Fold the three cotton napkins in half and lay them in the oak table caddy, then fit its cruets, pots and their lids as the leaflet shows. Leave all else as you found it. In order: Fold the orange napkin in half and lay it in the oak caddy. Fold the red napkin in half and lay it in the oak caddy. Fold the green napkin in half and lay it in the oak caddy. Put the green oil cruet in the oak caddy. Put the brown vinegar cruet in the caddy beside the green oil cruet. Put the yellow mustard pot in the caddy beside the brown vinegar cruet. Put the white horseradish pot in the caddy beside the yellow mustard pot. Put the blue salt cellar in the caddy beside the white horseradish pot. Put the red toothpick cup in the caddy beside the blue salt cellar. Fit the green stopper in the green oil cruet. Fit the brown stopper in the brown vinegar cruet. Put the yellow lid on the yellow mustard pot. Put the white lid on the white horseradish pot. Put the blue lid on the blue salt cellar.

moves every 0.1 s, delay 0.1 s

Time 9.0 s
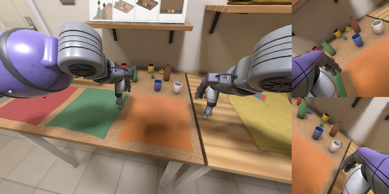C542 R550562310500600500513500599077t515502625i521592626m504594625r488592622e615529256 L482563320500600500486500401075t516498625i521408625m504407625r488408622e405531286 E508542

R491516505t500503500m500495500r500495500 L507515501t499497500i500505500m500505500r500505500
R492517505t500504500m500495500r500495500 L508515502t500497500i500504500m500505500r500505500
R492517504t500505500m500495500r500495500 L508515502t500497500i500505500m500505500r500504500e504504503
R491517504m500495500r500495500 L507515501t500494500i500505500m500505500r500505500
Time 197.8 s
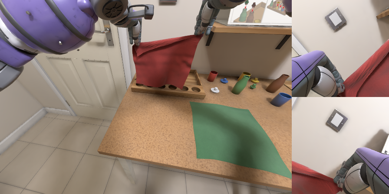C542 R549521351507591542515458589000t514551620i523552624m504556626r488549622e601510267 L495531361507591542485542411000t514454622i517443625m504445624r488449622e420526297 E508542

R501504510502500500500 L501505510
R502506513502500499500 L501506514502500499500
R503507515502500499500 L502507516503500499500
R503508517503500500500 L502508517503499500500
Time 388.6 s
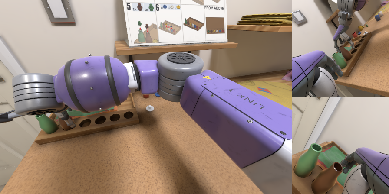C536 R429572318493599514453484587072t515503624i524590625m507590625r490541566e519525306 L386568265516594531457534417051t515486624i521420625m504420625r487419622e390531163 E483536

R536486508501503500500
R539490507502504500500
R539494507502504501500
R539497508502503501500
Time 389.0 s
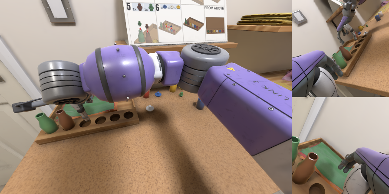C536 R443566322492598517456481588075t515502624i524592625m507592625r490541566e532522310 L386568265516594531457535417051t515486624i521420625m504420625r487419622e390531163 E483536

R539499509502503500500t500501500
R539500508502503500500i500499500m500499500
R539500508502503500500
R539500508502503501500t500505500i500498500m500498500r500500499
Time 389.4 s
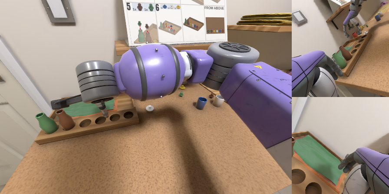C536 R460565326491597521461478589074t515502624i524592625m507592625r490541566e548521311 L386568265516594531457535417051t515486624i521420625m504420625r487419622e390531163 E483536

R539500509502503501500t500501500r500499500
R540500510502503500500
R538500510502503500500t500499500i500499500m500499500
R537500510502504501500
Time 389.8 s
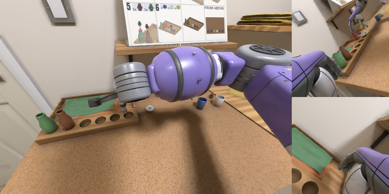C536 R477565330491597524465474590071t515505624i524590625m507590625r490540566e565522310 L386568265516594531457535417051t515486624i521420625m504420625r487419622e390531163 E483536

R537501512502504501500r500501500
R537502514503503500500
R537502516503503500500t500501500
R536502518503504501500i500499500m500499500
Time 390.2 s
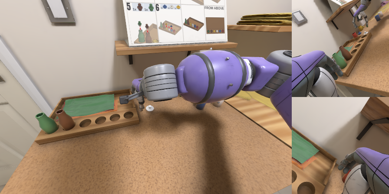C536 R493565335491595528470470591070t515504624i524589625m507590625r490540566e581525305 L386568265516594531457534417051t515486624i521420625m504420625r487419622e390531163 E483536

R536503521503504501500i499500500
R535504522504504500500t500505500i500498500m500497500r500500499e527504482
R534504523504504501500t500501500m500499500r500499500e524504482
R534504525504504501500t500504500i500498500m500498500r500500499e522504482
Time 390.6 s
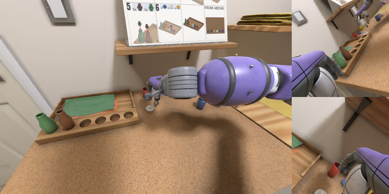C536 R508567344491594533475466591068t515506624i523589625m507588625r490541566e594527297 L386568265516594531457534417051t515486624i521420625m504420625r487419622e390531163 E483536

R533504525503504501500t500499500i500499500r500500501
R531505526503504501500
R529506526503503501500t500499500
R528505527503503500500
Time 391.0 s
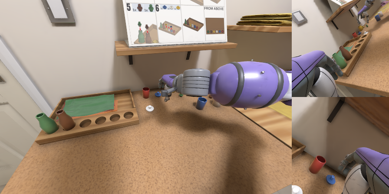C536 R522569355492592538481461590065t515507624i524587625m507587625r490540566e603530290 L386568265516594531457534417051t515486624i521420625m504420625r487419622e390531163 E483536

R527504528502503500500i500499500
R524504529502502500500
R523505531502502501500t500501500
R521505536501502501500
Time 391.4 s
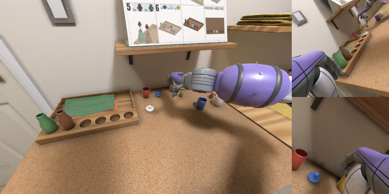C536 R533571368493591541484458589065t515507624i524586625m507587625r490540566e606531287 L386568265516594531457534417051t515486624i521420625m504420625r487419622e390531163 E483536

R518504539501502500500
R514505538501502500500i500499500m500499500
R511506536i501500500e486499514
R506508530496501499500t500505500i500498500m500498500r500500499
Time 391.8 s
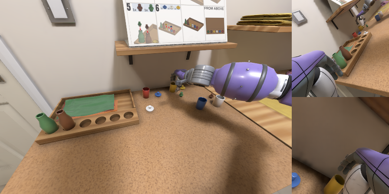C536 R541573384494590542487457589064t515508624i524586625m507586625r490540566e603532290 L386568265516594531457534417051t515486624i521420625m504420625r487419622e390531163 E483536

R501510522492501498500t500502500i500498500m500498500
R498511514491500499500t500504500
R499511508491500499500t501507500i500496500m500495499r500500498
R500509503494500499500t500502500i500499500m500499500r500500501
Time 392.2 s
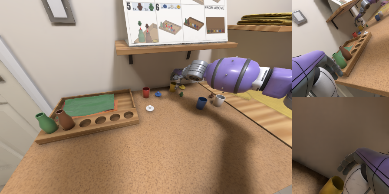C536 R542577393496594534487466593059t515511624i524584625m506584625r490540566e595530296 L386568265516594531457534417051t515486624i521420625m504420625r487419622e390531163 E483536

R499506501497500500500t500498500r500500501
R499504500498500500500
R500501500
hold
